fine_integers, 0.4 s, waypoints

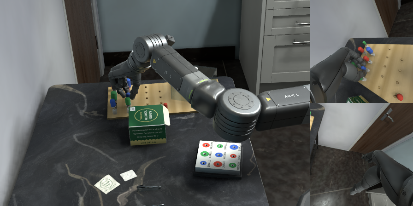R 565 -148 236, 0 0 -100, 100 0 0, 96, tips 15 -12 123, 21 106 124, 4 106 125, -13 107 122, -28 104 102. L 732 325 52, 5 -1 -100, -98 21 -5, 10, tips 15 -33 124, 24 -58 126, 6 -58 125, -10 -43 56, -22 -42 51. Camera 63 1330 796, 42 -73 -55, -88 -47 -5
56475,-14799,23627,-22209,-22206,43,9600,1495,-1202,12307,2111,10563,12425,395,10632,12533,-1254,10667,12163,-2814,10435,10223,73214,32500,5181,-19551,24201,-581,1024,1470,-3303,12433,2383,-5822,12585,573,-5834,12550,-1009,-4301,5602,-2179,-4152,5100

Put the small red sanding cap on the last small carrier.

56462,-14803,23636,-22223,-22185,37,9600,1492,-1200,12307,2112,10562,12425,393,10631,12533,-1256,10666,12164,-2815,10434,10224,73295,32469,5202,-19553,24202,-576,1856,1477,-2932,12432,2380,-6419,12586,573,-6386,12551,-999,-4234,6326,-2084,-3952,5735
